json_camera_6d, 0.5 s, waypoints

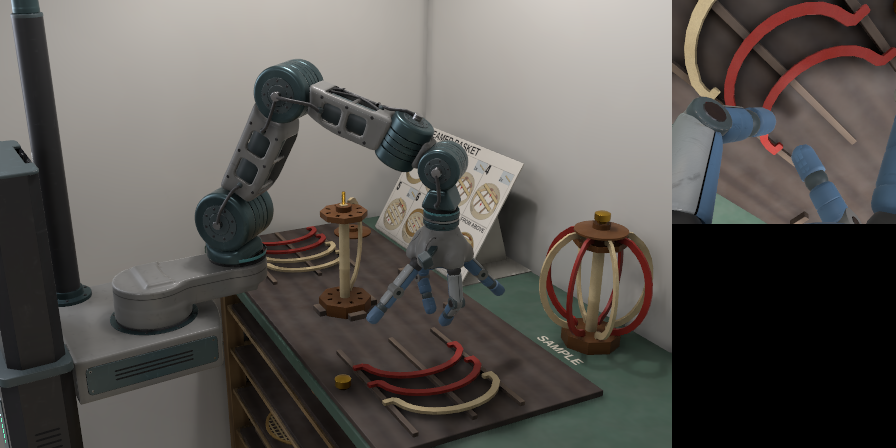R 175 150 1387, 1 93 36, -41 -32 85, 27, tips 0 -23 157, 124 0 138, 0 23 157, -124 0 138. Base. Camera 753, -2 -94 -35
{"arm": {"position": [0.175, 0.150, 1.387], "rotation": [-0.913, 0.155, -0.377, -0.408, -0.323, 0.854], "gripper": 0.027, "thumb": [0.000, -0.023, 0.157], "index": [0.124, 0.000, 0.138], "middle": [0.000, 0.023, 0.157], "ring": [-0.124, 0.000, 0.138]}, "base": [0.000, 0.000, 0.000]}

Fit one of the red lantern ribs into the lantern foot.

{"arm": {"position": [0.180, 0.248, 1.409], "rotation": [-0.870, 0.185, -0.456, -0.492, -0.296, 0.818], "gripper": 0.027, "thumb": [0.000, -0.024, 0.157], "index": [0.124, 0.000, 0.138], "middle": [0.000, 0.023, 0.157], "ring": [-0.124, 0.000, 0.138]}, "base": [0.000, 0.000, 0.000]}
